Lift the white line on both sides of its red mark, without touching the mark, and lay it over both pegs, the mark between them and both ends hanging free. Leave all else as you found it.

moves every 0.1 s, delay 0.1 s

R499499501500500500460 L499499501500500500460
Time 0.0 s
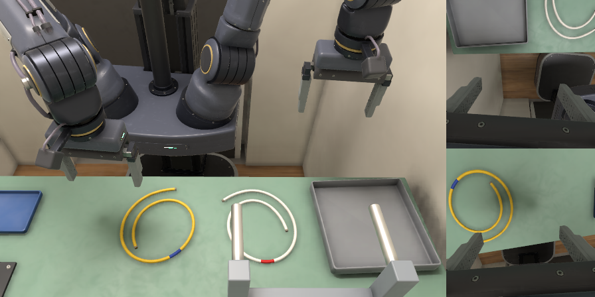C548 R449625348500600500401500511110e400550407 L552607373500600500401500511110e529543447

R507499500500500500460 L497501497498499500460
R518499499501500500460 L493505491496498500460
R531500498502500500500 L490510484493497500460
R541500496503499499500 L487514479490496499460
R547501495504499499460 L485517476488495499460
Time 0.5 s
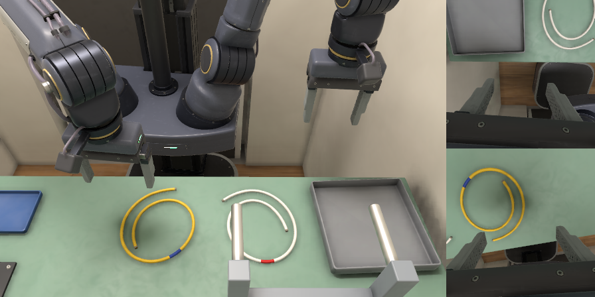C548 R458625346500600502401499511093e405552403 L550610368500600494400500508067e529543447

R549503495504499499460 L483518474487495500460
R549507495504499499460 L483521474486495500472
R547509496504500499461 L485523475485494499500
R545512496504500500500 L486526476485493499500
R544516496504499499500 L486529476484493499500
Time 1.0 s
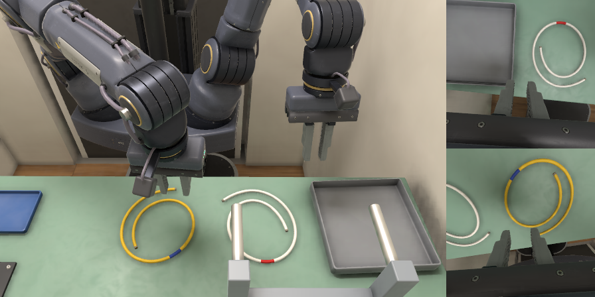C548 R483628343501599510400500510021e424563393 L542621355503596471400502497018e530543447

R542521496505499499500 L487532477483493499500
R536523497505499499500 L489533480484493499500
R529522498504499499500 L490530484485494500500
R520518499503500499500 L493524489488496500500
R510511500502500499500 L495514494493498500500
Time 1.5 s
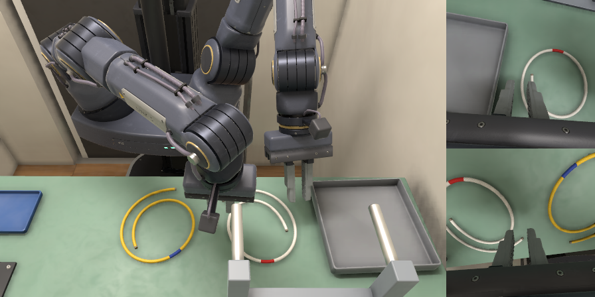C548 R502639341501598519400500508018e445583386 L537637344508585447401501485018e532543440

R504505501
hold
hold
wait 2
L499499501
R498498502 L499498502
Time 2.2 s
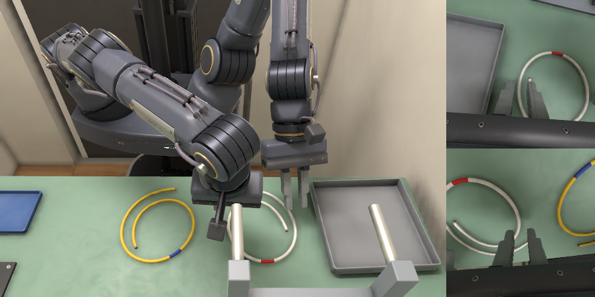C548 R504641341502598520400500508018e448588385 L536640343509582444401500484018e532543438

L499498502499500500500
hold
L499500501
hold
R500500501 L499501501
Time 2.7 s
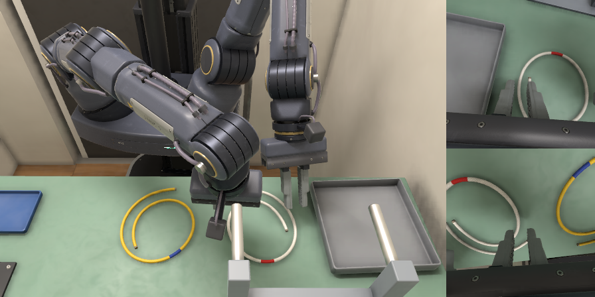C548 R504641341502598520400500508018e448588385 L536640343509582443401500484018e532543438

R501505500 L500505500
R501510499499499500500 L501510499
R501514498 L501514499
R500515499498499501500 L500515500
R500517500 L500516501
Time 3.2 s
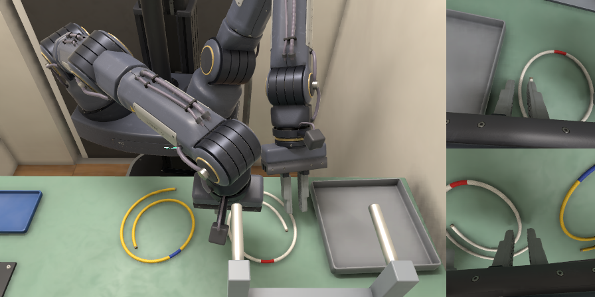C548 R504644340502598519400500507018e448589385 L536644342509582443401500484018e534544435

R500515501 L499515501501501500500
R499512501 L499511501
R499506501 L499506501
R499502501 L499502501
R499501501499499500500
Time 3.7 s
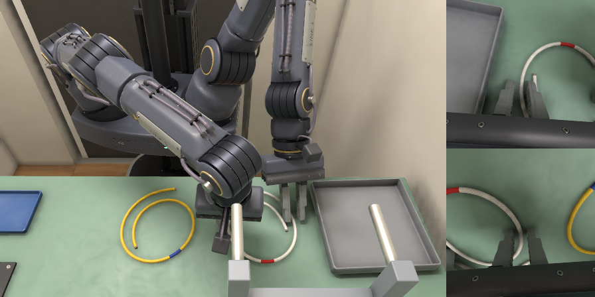C548 R505651340501598518400500507018e448590384 L536650342508582444401500485018e535545429

hold
R499501501500500500482 L499502501500500500482
hold
hold
hold
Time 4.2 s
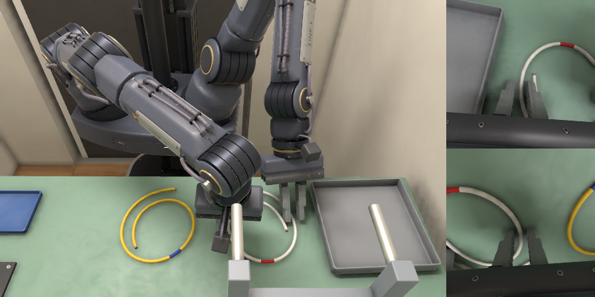C548 R504651340501598517400500506014e448590384 L536650342509582443401500485009e535545429

hold
hold
hold
hold
R498491501498497500500 L502491501499501499500
R497479501495495500500 L503479501496502498500
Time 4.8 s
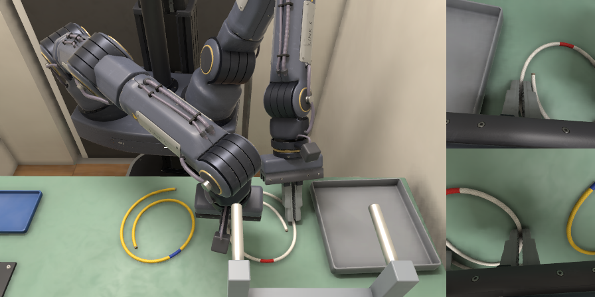C548 R504651340501598517400500506005e448590384 L536650342508582444401500485004e535545429

R495461500492492500500 L503461500493504497500
R494451500490489500500 L504450500491506496500
R493447499489488501500 L506446498491507495500
R493446498488487501500 L507445497490508495500
R492446497488487501500 L508445495490508495500
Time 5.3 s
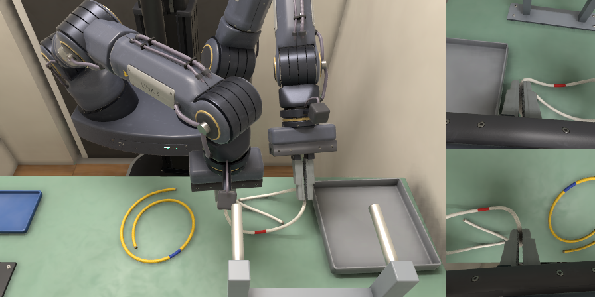C548 R502630339498600502401498489005e445578390 L539629341508574433400505494004e530543445

R492447496488487501500 L508446493489508495500
R493448493487486501500 L508447491489508495500
R494451492487486500500 L508450490489508495500
R494453490487486500500 L509452488489508495500
R494454489487486501500 L508454487489507495500
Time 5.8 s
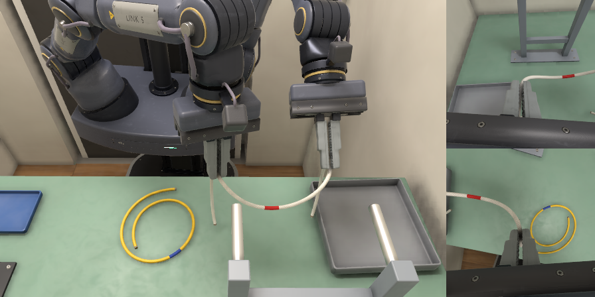C548 R499604336500598479406493466005e443568398 L543603337503559419401513506004e533546459

R495459487487486501500 L508457485488507495500
R495462485487486501500 L507461483488508495500
R496465482487486500500 L506465480489508495500
R497469481487486500500 L505469479489508495500
R497474478487487501500 L505472478489508495500
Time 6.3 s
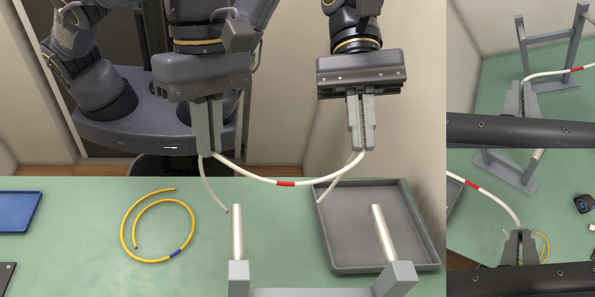C548 R497584328506591459417481447005e442565401 L547583327495543410404523516004e540549459

R497476477487487501500 L504475476489508495500
R498481474487487501500 L503480474489507495500
R498483473487486500500 L502483473489507495500
R499488470488486500500 L502487472489507495500
R499491469488486500500 L502491471489507496500e532520473
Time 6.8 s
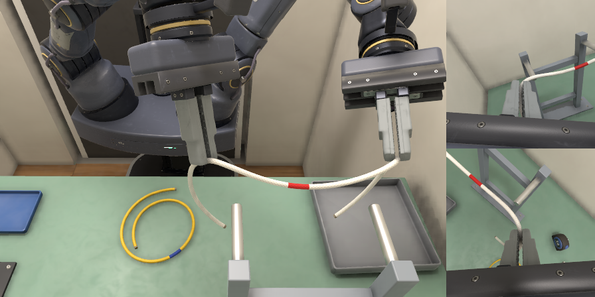C548 R496574314517580442433467434005e440564400 L550572314485525404409535524004e551553449

R500496467488487500500 L501496468489508496500e535526469
R499497465487487500500 L499499466489508495500e537533465
R500500469489489500500 L498502470491506496500
R500501478492492500500 L498502479494504497500
R499500490496496500500 L499500490496502498500
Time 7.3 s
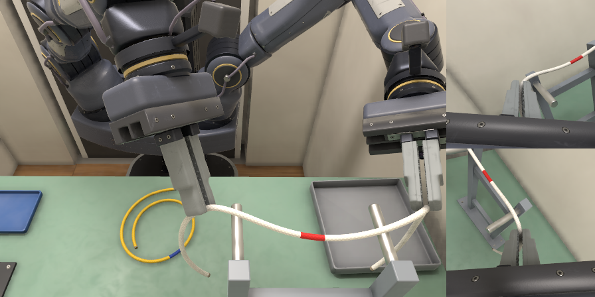C548 R496573297530568433448453429005e436568393 L550571297474510404415546527004e567566434

hold
R499499501
L499499502
R499500502
hold
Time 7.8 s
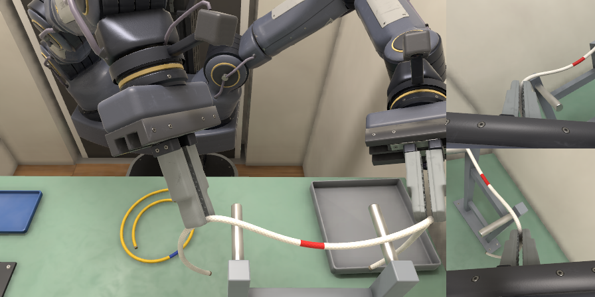C548 R496573295532566432450451429005e436570392 L550572296473508404416547527004e570570430

hold
hold
hold
hold
R499500502
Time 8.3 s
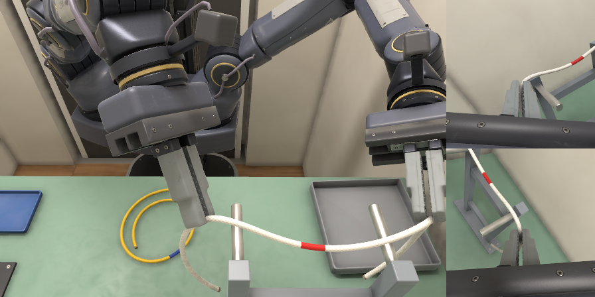C548 R496573295532566432450451429005e436569392 L550572296473508404416547527004e570570430

hold
R498499502
hold
hold
hold
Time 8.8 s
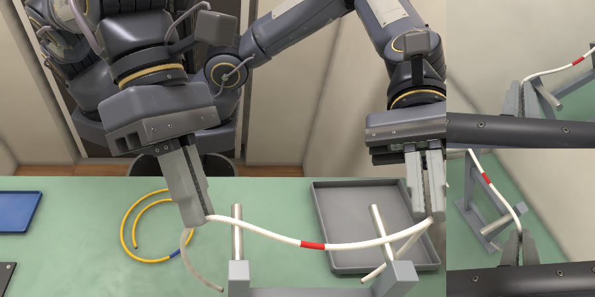C548 R496573295532566432450451429005e436569392 L550572296473508404416547527004e570570430

hold
hold
hold
hold
hold
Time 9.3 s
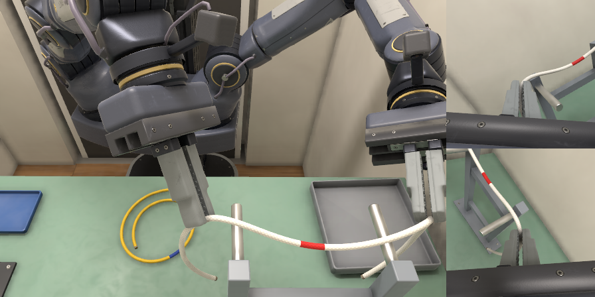C548 R496573296532566432450451429005e436569392 L550572296473508404416547527004e570570430

hold
hold
hold
hold
hold
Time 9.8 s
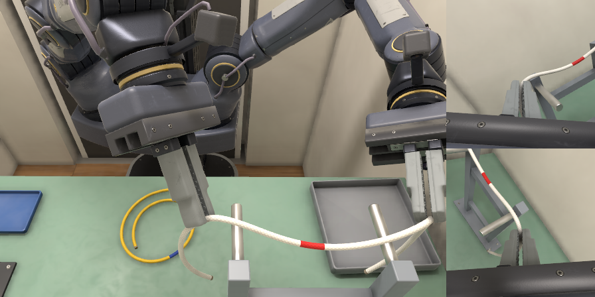C548 R496573296532566432450451429005e436569392 L550572296473508404416547527004e570570430

hold
hold
hold
hold
hold
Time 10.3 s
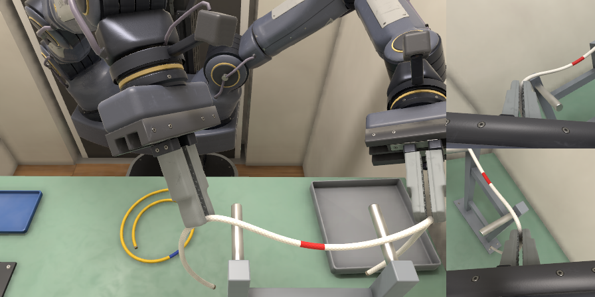C548 R496573296532566432450451429005e436569392 L550572296473508404416547527004e570570430

hold
hold
hold
hold
hold
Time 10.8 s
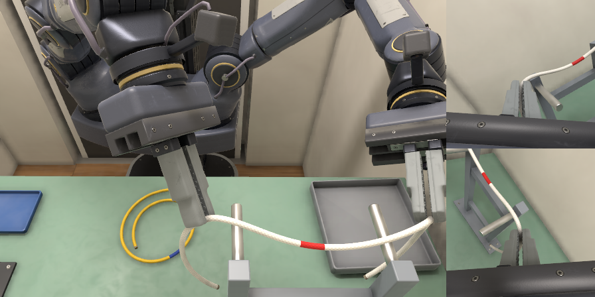C548 R496573296532566432450451429005e436569392 L550572296473508404416547527004e570570430

hold
hold
hold
hold
hold
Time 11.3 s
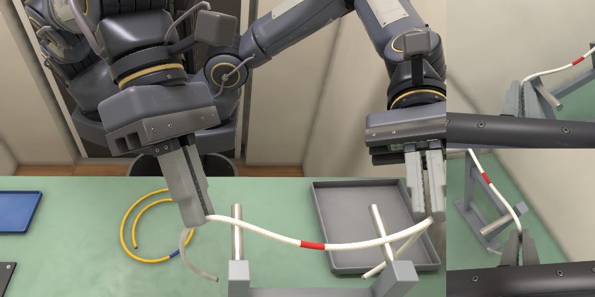C548 R496573296532566432450451429005e436569392 L550572296473508404416547527004e570570430

hold
hold
hold
hold
hold
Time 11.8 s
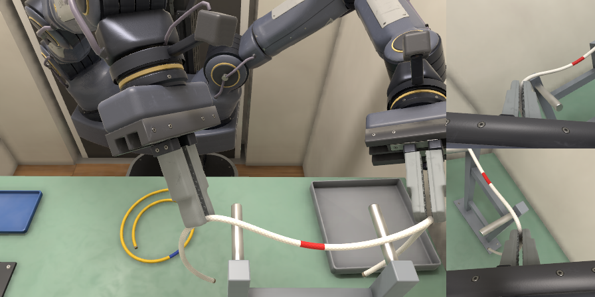C548 R496573296532566432450451429005e436569392 L550572296473508404416547527004e570570430

hold
hold
hold
hold
hold
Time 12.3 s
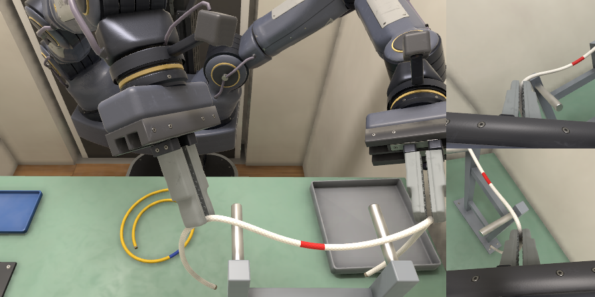C548 R496573296532566432450451429005e436569392 L550572296473508404416547527004e570570430

hold
hold
hold
hold
hold
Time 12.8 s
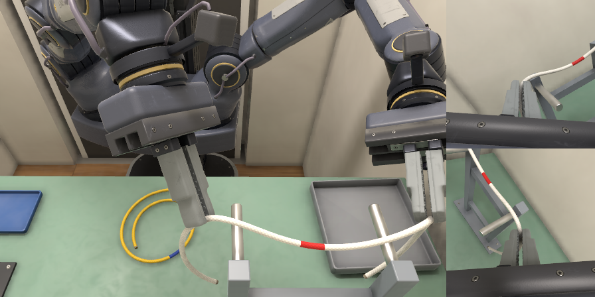C548 R496573296532566432450451429005e436569392 L550572296473508404416547527004e570570430

hold
hold
hold
hold
hold
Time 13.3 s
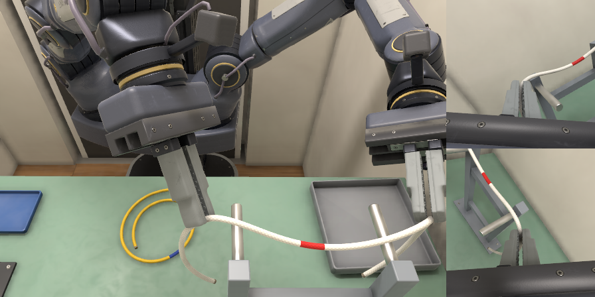C548 R496573296532566432450451429005e436569392 L550572296473508404416547527004e570570430

hold
hold
hold
hold
hold
